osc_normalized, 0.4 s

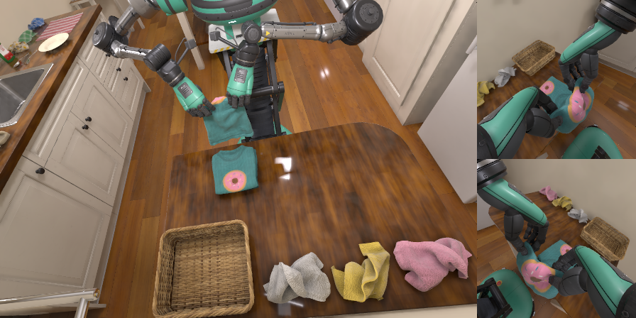R 304 -160 1009, -29 22 -93, 90 39 -19, 1, tips 18 40 124, 23 57 127, 3 56 126, -13 50 122, -28 51 110. L 293 -71 1010, -30 -22 -93, -91 37 21, 1, tips 16 -43 122, 16 -60 126, 3 -58 125, -13 -52 122, -28 -54 109. Base. Camera 915 16 1556, -56 -13 -82, 7 98 -20

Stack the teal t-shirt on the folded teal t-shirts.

[0.041, -0.026, -0.064, -0.007, 0.015, -0.002, 1.00, 0.000, 0.000, 0.000, 0.000, 0.000, 0.000, 0.000, 0.000, 0.000, 0.000, 0.000, 0.000, 0.000, -0.006, 0.000, 0.048, -0.023, -0.064, 0.000, 0.000, 0.000, 1.00, 0.000, 0.000, 0.000, 0.000, 0.000, 0.000, 0.000, 0.000, 0.000, 0.000, 0.000, 0.000, 0.000, 0.000, 0.000, 0.000, 0.000, 0.000]
